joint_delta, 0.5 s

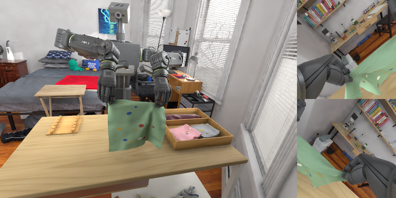R joints 105 20 -106 71 72 -64 57, 680 -90 269, 3 -8 -100, 100 0 3, 0, tips 13 38 103, 19 46 107, 2 42 104, -11 39 102, -23 40 92. L joints 92 27 -88 75 62 -65 55, 682 106 248, 4 -7 -100, -100 0 -4, 0, tips 13 -31 105, 18 -43 106, 2 -41 106, -11 -38 102, -23 -40 92. Torso joints 732. Base. Camera 1226 -97 499, -89 26 -37, 25 96 8

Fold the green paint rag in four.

R486484500464500512484500t506534476i496473486m503492495r500500500l500500500 L492485500467501514484500t506457471i496526485m503514492r500500500l500500500 B500500500
